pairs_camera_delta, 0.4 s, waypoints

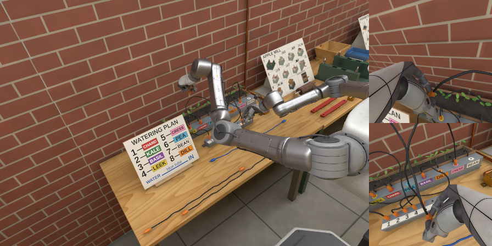R 346 -9 1396, -57 79 24, -1 -30 95, 2, tips 17 37 122, 19 62 123, 7 49 67, -11 46 60. L 29 -181 1306, 24 51 83, 94 10 -34, 2, tips 18 -38 122, 19 -63 124, 7 -48 67, -11 -47 60. Base. Camera 1003, -12 -79 -60

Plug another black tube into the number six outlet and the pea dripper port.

R: position x=-10 y=-30 z=+67 rotation rx=-2.3 ry=-3.4 rz=+12.8 grip=-2 thumb thumb_x=+1 thumb_y=+12 thumb_z=-5 index index_x=+2 index_y=-11 index_z=-6 middle middle_x=+0 middle_y=+0 middle_z=+0 ring ring_x=+0 ring_y=+0 ring_z=+0 | L: position x=+86 y=+43 z=+112 rotation rx=+1.0 ry=-0.3 rz=-1.8 grip=-1 thumb thumb_x=+1 thumb_y=-11 thumb_z=-4 index index_x=+1 index_y=+9 index_z=-4 middle middle_x=+0 middle_y=+0 middle_z=+0 ring ring_x=+0 ring_y=+0 ring_z=-1 | base forward=+0 left=+0 turn_left=+0.0
